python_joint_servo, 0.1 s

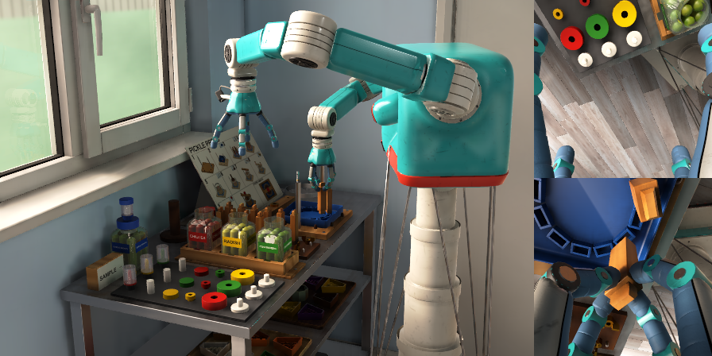R joints 25 74 -52 132 61 -80 -67, 282 -333 135, 0 -1 -100, -63 78 0, 10, tips 0 -12 121, 16 0 122, 0 12 120, -15 0 122. L joints 106 41 -92 88 -69 79 -26, 479 104 369, 0 0 -100, 0 -100 0, 126, tips 0 73 123, 73 0 123, 0 -73 123, -73 0 123. Torso joints 493. Base. Camera 346 1711 732, 5 -96 -27, -100 -5 -1
right.servo_j([0.444, 1.286, -0.916, 2.305, 1.058, -1.391, -1.162])
right.gripper.move(0.010)
right.move_thumb(0.000, -0.012, 0.121)
right.move_index(0.016, 0.000, 0.122)
right.move_middle(0.000, 0.012, 0.120)
right.move_ring(-0.015, 0.000, 0.122)
left.servo_j([1.852, 0.723, -1.614, 1.538, -1.196, 1.376, -0.456])
left.gripper.move(0.126)
left.move_thumb(0.000, 0.073, 0.123)
left.move_index(0.073, 0.000, 0.123)
left.move_middle(0.000, -0.073, 0.123)
left.move_ring(-0.073, 0.000, 0.123)
torso.move(0.493)
base.move(0.000, 0.000, 0.000)

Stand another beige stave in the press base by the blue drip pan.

right.servo_j([0.435, 1.283, -0.910, 2.305, 1.053, -1.394, -1.165])
right.gripper.move(0.000)
right.move_thumb(0.000, 0.005, 0.110)
right.move_index(-0.013, 0.000, 0.101)
right.move_middle(0.000, -0.012, 0.104)
right.move_ring(0.015, 0.000, 0.100)
base.move(0.000, 0.000, -0.001)
